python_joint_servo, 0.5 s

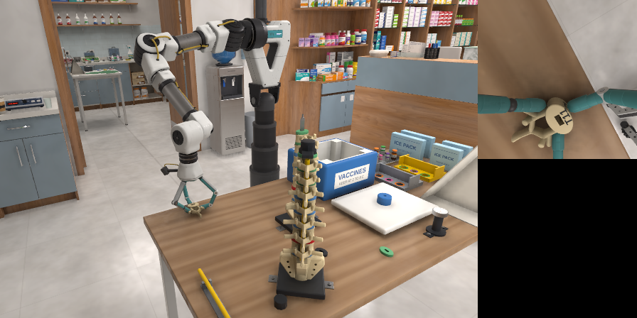R joints 58 85 -100 98 79 -48 -97, 358 -599 -18, 0 1 -100, -42 91 0, 32, tips 0 -22 167, 18 10 166, -20 13 167. Torso joints 408. Base. Camera 1259 -1007 566, -78 52 -36, 56 83 -3
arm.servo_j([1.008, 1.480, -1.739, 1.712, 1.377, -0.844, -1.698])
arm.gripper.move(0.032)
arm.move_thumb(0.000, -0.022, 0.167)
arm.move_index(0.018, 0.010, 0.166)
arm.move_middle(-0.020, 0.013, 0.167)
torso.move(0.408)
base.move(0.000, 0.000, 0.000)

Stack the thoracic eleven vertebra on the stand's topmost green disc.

arm.servo_j([1.038, 1.527, -1.704, 1.769, 1.383, -0.910, -1.699])
arm.gripper.move(0.017)
arm.move_thumb(0.000, -0.018, 0.165)
arm.move_index(0.015, 0.009, 0.165)
arm.move_middle(-0.015, 0.007, 0.165)
